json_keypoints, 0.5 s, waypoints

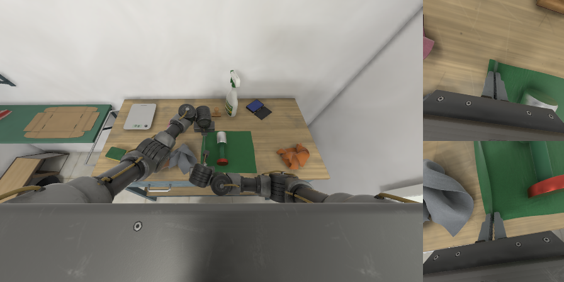R 370 42 867, 43 1 -90, 1 -100 0, 6. L 595 38 865, 18 0 -98, 1 -100 0, 2. Base. Head 0 59. Camera 117 0 1574, 52 0 -86, 0 -100 0
{"right": {"points": [318.4, 41.0, 975.1, 369.3, 55.0, 866.5, 369.7, 28.9, 866.5]}, "left": {"points": [573.8, 38.1, 983.0, 594.9, 26.9, 864.9, 594.8, 49.2, 864.8]}, "base": [0.0, 0.0, 0.000], "head": [-0.001, 1.028]}

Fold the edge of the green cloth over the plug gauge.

{"right": {"points": [319.2, 37.6, 979.2, 369.9, 51.5, 870.5, 370.2, 24.4, 870.5]}, "left": {"points": [574.0, 36.2, 986.9, 594.8, 26.0, 868.8, 594.7, 46.0, 868.7]}}
